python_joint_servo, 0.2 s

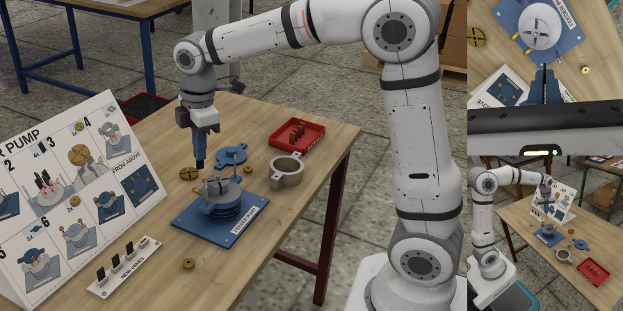R joints 3 12 101 1 67 125, 535 -19 194, 0 1 -100, -79 61 1, 3. Torso joints 414. Camera 113 694 725, 36 -76 -55, -90 -44 0
arm.servo_j([0.044, 0.209, 1.763, 0.010, 1.169, 2.181])
arm.gripper.move(0.003)
torso.move(0.414)

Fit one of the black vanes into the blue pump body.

arm.servo_j([0.144, 0.180, 1.853, 0.003, 1.115, 2.227])
arm.gripper.move(0.000)
